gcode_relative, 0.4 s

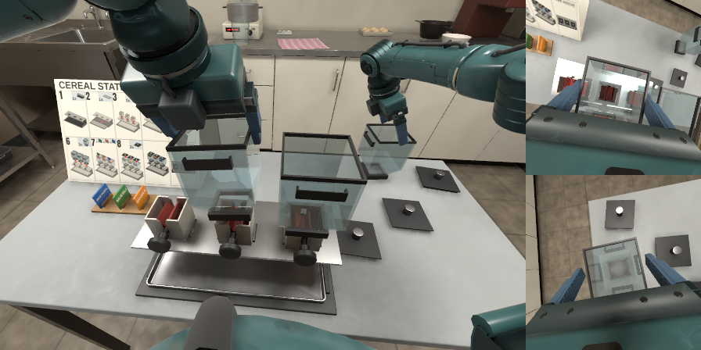R 587 -474 164, -9 -49 -87, -98 17 0, 108. L 389 -1 316, 38 -19 -90, -25 -96 9, 100. Base. Camera 112 -15 485, 73 -13 -67, -18 -98 0

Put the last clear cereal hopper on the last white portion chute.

T1 G91 G1 X0.3 Y-0.3 Z-20.9 A0.2 B0.0 C0.0 S94.8
T2 G91 G1 X-6.7 Y-3.3 Z-9.5 A0.4 B-0.4 C0.1 S95.0
